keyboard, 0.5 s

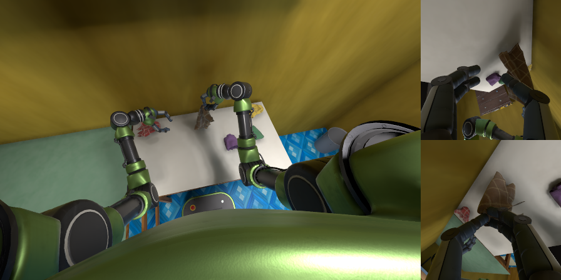R -17 591 507, -38 91 19, 79 42 -44, 0, tips 0 -12 144, 12 2 145, -12 1 145. L -238 664 437, 59 80 11, 35 -38 86, 36, tips 0 27 146, 12 -26 146, -12 -26 147. Base. Head -11 63. Camera 853, 0 89 45, 100 0 0

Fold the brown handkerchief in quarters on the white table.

R> a1 r44 s16 i1 e9 j6 L> d23 r13 w4 k1 q3 l8
